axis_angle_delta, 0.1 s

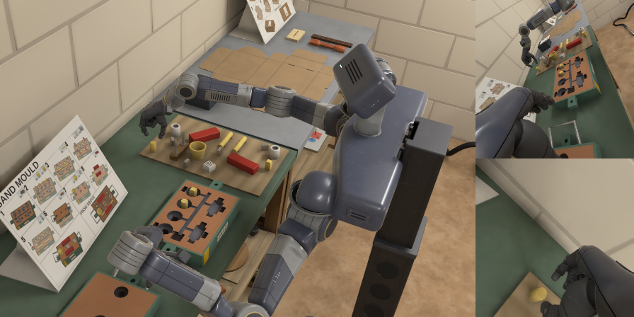R 741 -157 942, 0 0 -100, 99 16 0, 20, tips 15 22 124, 15 72 125, 6 44 74, -10 40 66, -21 39 60. L 390 423 1063, 6 -16 -98, -34 92 -17, 96, tips 15 12 123, 21 -106 124, 4 -106 125, -13 -107 122, -28 -104 102. Base. Camera -111 1221 2109, 29 -74 -61, -91 -41 7

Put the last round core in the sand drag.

right position: 0.0 0.1 -2.0; rotation: -0.12 0.12 0.99 0.5; gripper: 2.1; thumb: 0.0 0.1 0.0; index: 0.0 0.0 0.0; middle: 0.0 0.0 0.0; ring: 0.0 0.0 0.0; little: 0.0 0.0 -0.1
left position: 0.0 0.0 0.0
base: 0.0 0.0 0.0
